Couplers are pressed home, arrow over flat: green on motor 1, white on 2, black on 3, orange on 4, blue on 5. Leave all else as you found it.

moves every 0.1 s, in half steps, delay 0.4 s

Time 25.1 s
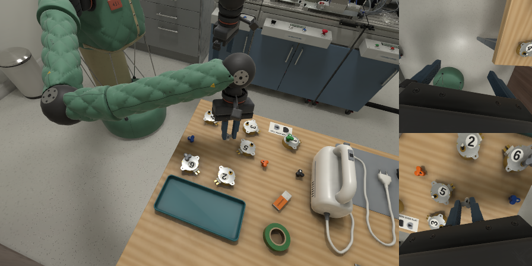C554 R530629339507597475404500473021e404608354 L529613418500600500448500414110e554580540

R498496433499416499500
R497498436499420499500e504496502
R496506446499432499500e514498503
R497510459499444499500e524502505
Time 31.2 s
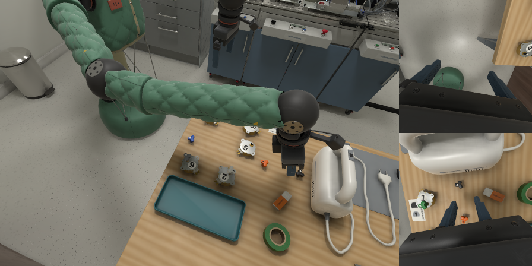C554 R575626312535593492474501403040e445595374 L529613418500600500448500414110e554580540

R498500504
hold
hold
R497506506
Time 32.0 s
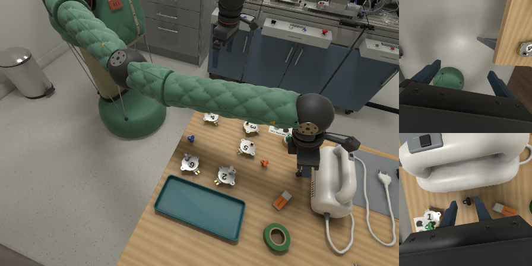C554 R583629312537592488470500405040e451595378 L529613418500600500448500414110e554580540

R497514506
R497504506
hold
hold
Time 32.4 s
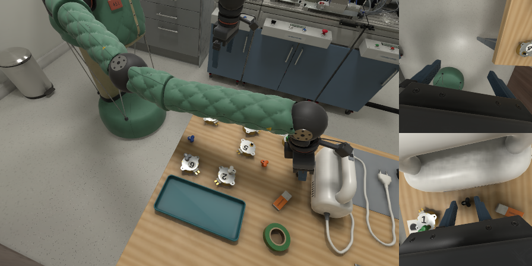C554 R583637312537592488470500405040e450599378 L529613418500600500448500414110e554580540

R496494504500500500460
hold
hold
hold
hold
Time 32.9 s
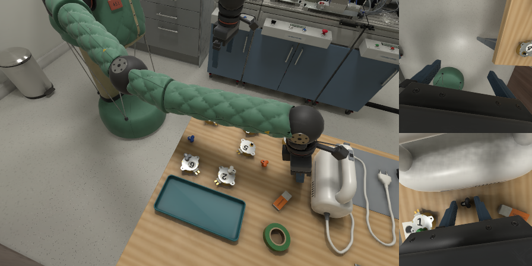C554 R583638312537592488470500405040e450600378 L529613418500600500448500414110e554580540

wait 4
R498480504500506500500
R497464506500514500500
R493448510499538499500e519474512
R487442515500564500500e515476513
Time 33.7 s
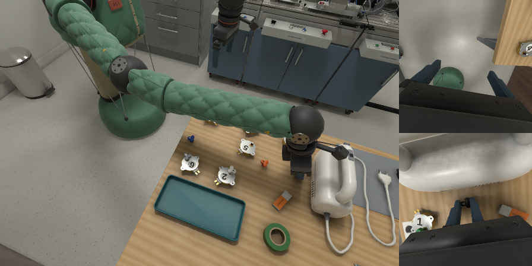C554 R583638312537592488470500405021e450600378 L529613418500600500448500414110e554580540

R479444528500576500500e517484512
R472458540500580500500e515496510
R463474549500584500500
R460488557501584501500
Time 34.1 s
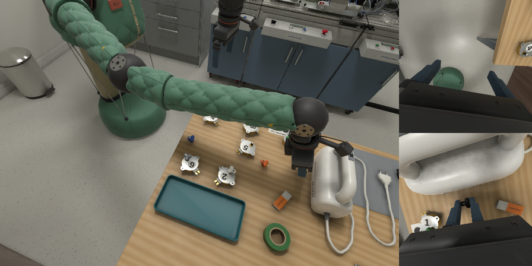C554 R582631313534592480450500413021e448596376 L529613418500600500448500414110e554580540

R459498556501582501500
R460498557501582501500
R460498557501580501500e535504528
R459496558500582503500
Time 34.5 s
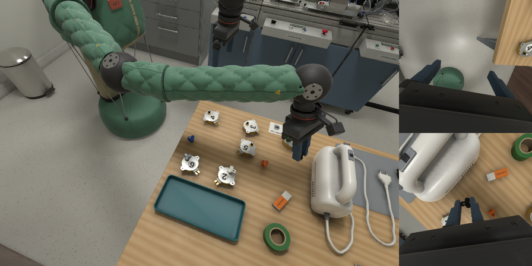C554 R576623321517592464409501458021e446596374 L529613418500600500448500414110e554580540

R456496558500584503500
R457498557501582501500e535514531
R459500556500578500500e522478515
R463498551501572501500e507436502
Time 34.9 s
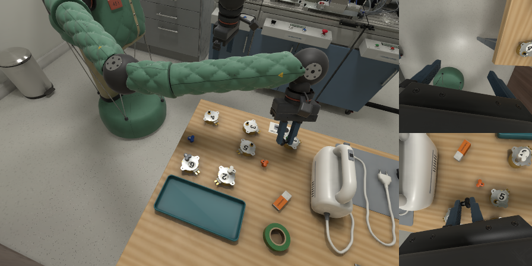C554 R567623333493592462402501519021e448597377 L529613418500600500448500414110e554580540

R462494550503572500500e501420501 Le497508494
R459496553501576499500e496430501
R462504550501574499500e500454503
R471510542504564499500e504480504
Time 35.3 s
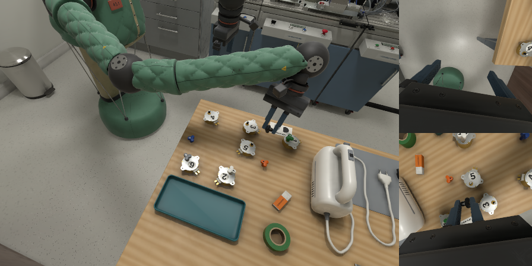C554 R558624344472592471429501570021e449592377 L529613418500600500448500414110e554580539

R479516528504544499500e507502504
R490516515503524500500e514510509
R495512510e518510513
R498504507500504500500
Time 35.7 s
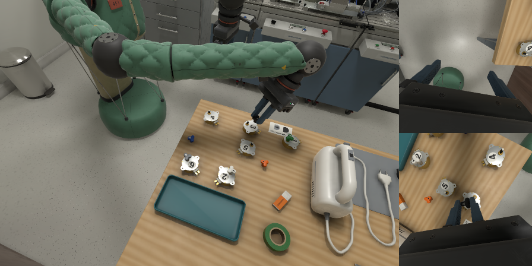C554 R551624355462592489476501597021e444580374 L529613418500600500448500414110e554580539

hold
hold
R499496501
R499498501
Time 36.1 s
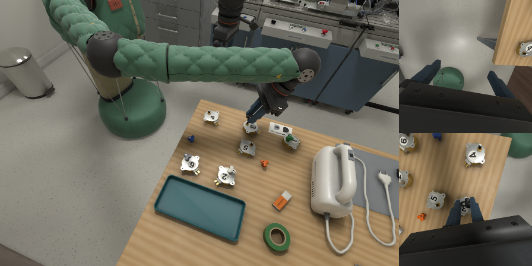C554 R549628357461592497492500600021e443579373 L529613418500600500448500414110e554580540

R497502503e518506513
R503508511e523472522
R505508514500502500500e533430535
R501500504501506499500e533410543
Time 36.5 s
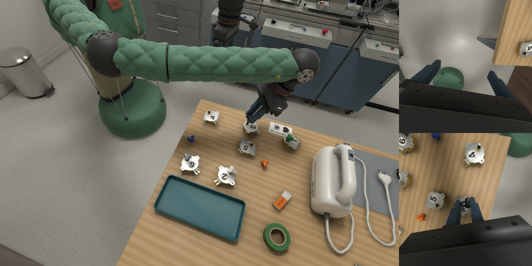C554 R549628357461592497492500600021e443579373 L529613418500600500448500414110e554580540

R495498491500506497500e526434536
R495500491499498499500e522480523
R496500498499490499500e519506512
R496500501500488500500
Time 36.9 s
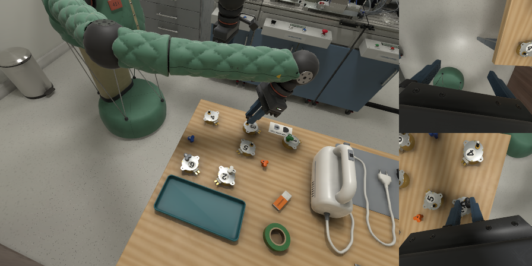C554 R549630358461592498493500600021e445564377 L529613418500600500448500414110e554580540

R496504501500494500500
R497506503500504500500
R498506504
R500510503500504500500
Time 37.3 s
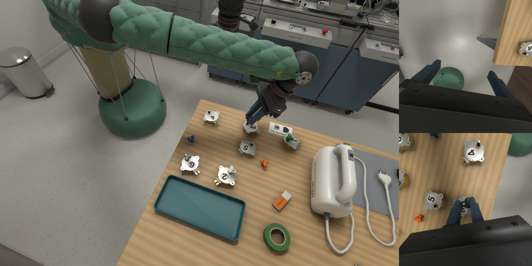C554 R549630357462592497491500600021e444558379 L529613418500600500448500414110e554580539

R499512501
R499514501 L499498501
R500516503499500499500
R500516503
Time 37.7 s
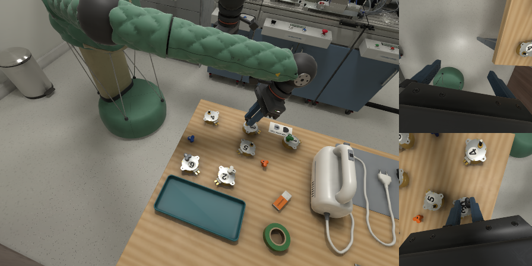C554 R548631357461592497492500600021e445559378 L529613418500600500448500414110e554580539

hold
R498504504
R498496504
R498492504
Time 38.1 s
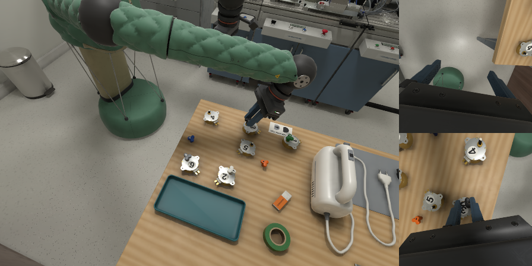C554 R548632357461592497492500600021e445560378 L529613418500600500448500414110e554580539

R498490504
hold
hold
hold
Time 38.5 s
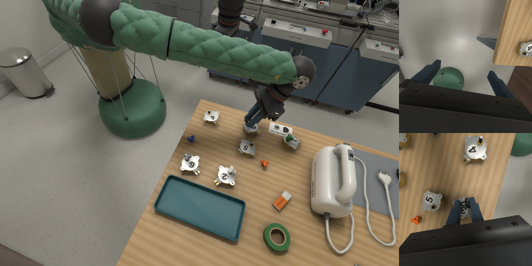C554 R549633357462592497492500600021e445560378 L529613418500600500448500414110e554580539

L500498503
hold
R499498501
R499502501500500500519
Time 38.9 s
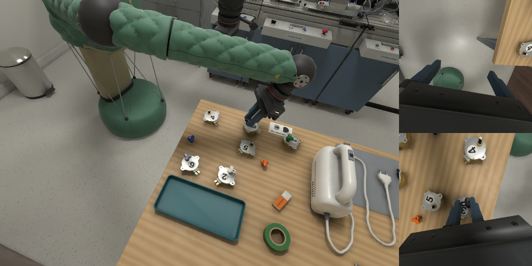C554 R548632357462592497492500600021e444560378 L529613418500600500448500414110e554580539

R498502504
R498500504
hold
hold
R500486500500498500500
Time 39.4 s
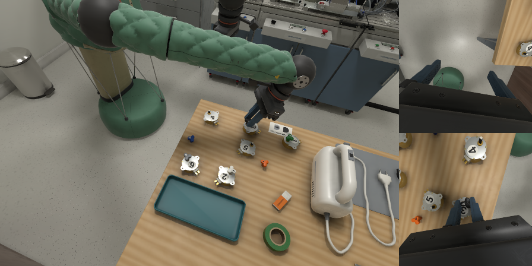C554 R548633357462592497492500600033e444560378 L529613418500600500448500414110e554580540

R500470497500496500500
R502462484499476499500e521498516
R507466466499444496500e515494513
R511472454500424494500e510498507
